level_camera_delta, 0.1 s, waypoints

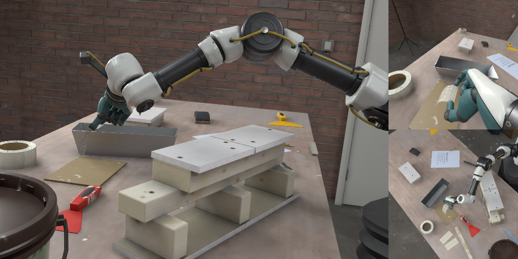R -237 289 1115, -47 88 8, 16 -1 99, 26, tips 17 19 107, 17 76 108, 6 45 63, -10 43 56, -22 42 51. Camera 416, 2 24 97, 100 -6 0

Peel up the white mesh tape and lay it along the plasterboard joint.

R524486487500465495485t501517494i502483493m500500500r500500500l501500500
